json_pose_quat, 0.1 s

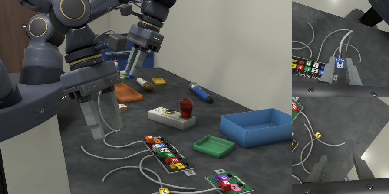R 456 -325 183, 31 -10 -94, -31 -95 0, 51. L 438 -38 236, -36 -16 -92, -63 77 12, 20. Base. Camera 622 -826 399, -17 94 -28, 98 18 -1
{"right": {"position": [0.456, -0.325, 0.183], "rotation": [0.027, 0.974, -0.155, 0.164], "gripper": 0.051}, "left": {"position": [0.438, -0.038, 0.236], "rotation": [0.199, 0.343, -0.918, 0.011], "gripper": 0.020}, "base": [0.000, 0.000, 0.000]}

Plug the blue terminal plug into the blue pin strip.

{"right": {"rotation": [0.028, 0.974, -0.155, 0.164]}, "left": {"position": [0.442, -0.062, 0.184], "rotation": [0.206, 0.265, -0.941, 0.047], "gripper": 0.009}}
